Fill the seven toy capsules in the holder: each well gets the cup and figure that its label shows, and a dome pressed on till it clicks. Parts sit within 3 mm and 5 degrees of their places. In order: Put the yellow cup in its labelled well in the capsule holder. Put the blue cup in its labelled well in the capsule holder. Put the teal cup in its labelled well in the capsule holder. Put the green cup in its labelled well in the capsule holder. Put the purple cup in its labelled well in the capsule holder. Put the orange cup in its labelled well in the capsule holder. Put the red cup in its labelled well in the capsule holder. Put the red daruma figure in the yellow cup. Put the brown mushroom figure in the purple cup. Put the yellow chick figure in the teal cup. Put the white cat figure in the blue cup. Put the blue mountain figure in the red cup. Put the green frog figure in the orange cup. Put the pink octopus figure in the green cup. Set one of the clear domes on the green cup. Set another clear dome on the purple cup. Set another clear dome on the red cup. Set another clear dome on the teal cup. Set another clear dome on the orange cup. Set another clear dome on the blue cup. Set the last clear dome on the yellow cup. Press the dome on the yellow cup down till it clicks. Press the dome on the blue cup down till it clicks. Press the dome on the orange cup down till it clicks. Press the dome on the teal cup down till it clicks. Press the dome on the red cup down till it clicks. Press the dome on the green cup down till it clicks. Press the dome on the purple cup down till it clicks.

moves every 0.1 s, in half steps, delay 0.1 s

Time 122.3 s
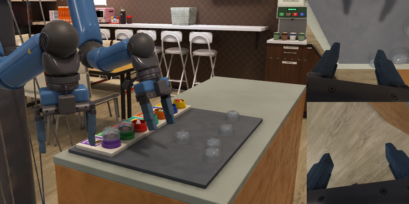C516 R450577424500600500593500538094e391544471 L506585476524593474573500568063e443545556

L605512472500518500500
L602518473500516500500
L598524474502516501500
L577534480502514501500
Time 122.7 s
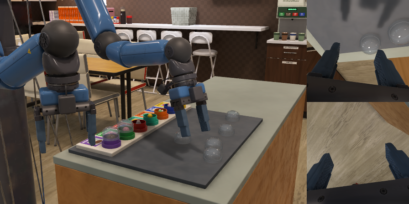C516 R450577424500600500593500538094e391544471 L529589470520594471582500558063e459536546

L551538486500508500500
L525526494498504499500
hold
L498500499
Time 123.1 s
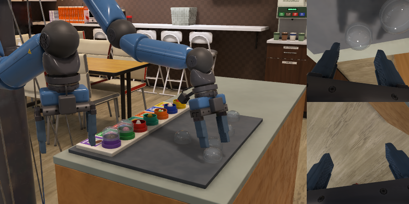C516 R450577424500600500593500538094e391544471 L539595468517594470585501553063e471525539

hold
hold
hold
hold
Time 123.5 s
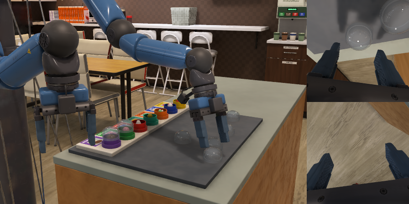C516 R450577424500600500593500538094e391544471 L539595468518594470585501553063e471525539

L498518499503500499500
L497534501
L497540501
L500538500500500500497
